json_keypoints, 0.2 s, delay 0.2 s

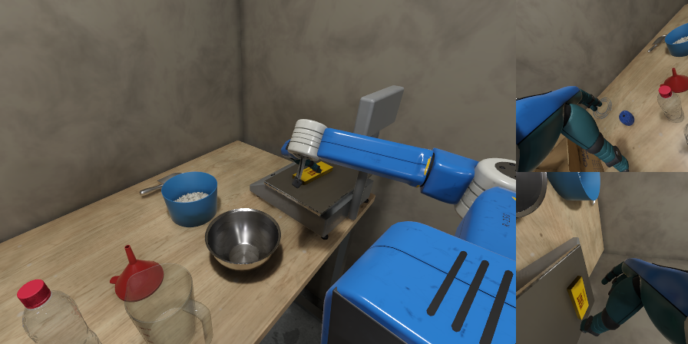R 496 -604 115, -5 -71 -70, 100 -8 0, 51, tips 15 1 124, 15 92 125, 6 44 74. L 460 192 283, 0 0 -100, -100 0 0, 96, tips 15 12 123, 21 -106 124, 4 -106 125. Base. Head -43 31. Camera 118 -63 482, 62 -58 -52, -68 -73 0
{"right": {"points": [502.0, -518.5, 199.2, 460.0, -601.0, 114.9, 531.0, -606.5, 115.0], "thumb": [14.8, 1.4, 124.4], "index": [15.2, 91.5, 125.2], "middle": [6.1, 43.7, 74.1]}, "left": {"points": [460.2, 191.4, 402.5, 401.8, 191.6, 282.7, 517.8, 191.7, 282.3], "thumb": [15.2, 12.0, 123.1], "index": [21.2, -105.7, 124.2], "middle": [4.1, -106.2, 125.3]}, "base": [0.0, 0.0, 0.000], "head": [-0.750, 0.549]}

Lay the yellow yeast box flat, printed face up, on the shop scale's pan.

{"right": {"points": [458.8, -481.6, 233.9, 415.9, -563.6, 149.6, 487.1, -569.4, 149.4], "thumb": [15.0, 1.5, 124.4], "index": [15.2, 91.7, 125.2], "middle": [6.1, 43.7, 73.8]}, "left": {"points": [460.4, 191.4, 402.5, 402.1, 191.5, 282.6, 518.1, 191.7, 282.3]}, "base": [0.1, 0.0, 0.000]}
